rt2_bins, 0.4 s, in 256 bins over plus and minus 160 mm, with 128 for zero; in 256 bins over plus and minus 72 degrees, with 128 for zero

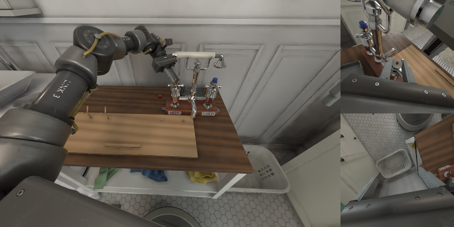R 472 -360 271, 0 0 -100, 0 100 0, 110. L 625 141 184, -49 -69 -53, -81 58 0, 26. Base. Head 16 44. Camera 129 23 459, 69 20 -70, 27 -96 0

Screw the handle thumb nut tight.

0 128 128 128 128 128 128 0 128 128 128 128 128 128 160 128 128 128 128 128
